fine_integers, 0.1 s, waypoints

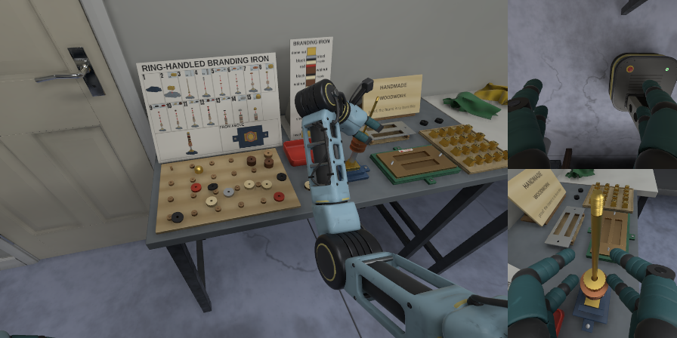R 569 -408 948, 20 -81 -55, -97 -24 0, 39, tips 19 -27 131, 19 28 131, -19 26 132, -19 -26 132. L 251 370 788, 0 0 -100, 0 -100 0, 112, tips 19 66 131, 19 -66 131, -19 -66 131, -19 66 131. Base. Head -12 45. Camera 133 -15 1302, 69 -15 -71, -21 -98 0
56939,-40839,94803,18405,-14458,9945,3917,1858,-2746,13115,1857,2791,13125,-1857,2592,13215,-1857,-2587,13209,25097,37022,78817,31387,0,-46,11170,1856,6610,13104,1857,-6608,13104,-1857,-6608,13104,-1857,6613,13102,0,0,0,-2079,7844

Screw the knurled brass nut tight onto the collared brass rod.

57002,-40826,95095,23153,-9037,12677,3912,1858,-2718,13113,1857,2846,13120,-1857,2774,13165,-1857,-2782,13157,25065,37008,78831,31404,0,-16,11170,1856,6610,13104,1857,-6608,13104,-1857,-6608,13104,-1857,6614,13101,2,-25,3,-1993,7850
